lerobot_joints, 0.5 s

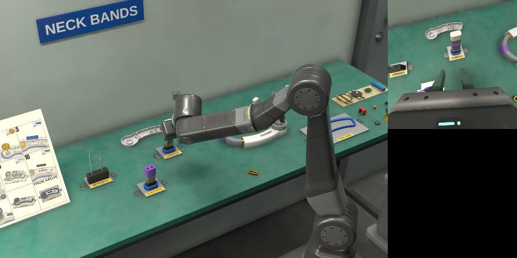R joints -43 23 89 -34 51 70, 546 252 932, 54 -8 -84, -15 -99 0, 36. Torso joints 271. Base. Camera -733 936 1974, 71 -42 -57, -51 -86 0
{"j1.pos": -43.3, "j2.pos": 22.8, "j3.pos": 89.2, "j4.pos": -33.7, "j5.pos": 51.0, "j6.pos": 69.6, "grip.pos": 32, "t1.pos": 270.9, "forward.pos": 0.0, "left.pos": 0.0, "turn_left.pos": 0.0}

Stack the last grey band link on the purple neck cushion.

{"j1.pos": -29.4, "j2.pos": 22.2, "j3.pos": 92.8, "j4.pos": -34.5, "j5.pos": 44.8, "j6.pos": 65.8, "grip.pos": 32, "t1.pos": 270.9, "forward.pos": 0.0, "left.pos": 0.1, "turn_left.pos": 0.0}
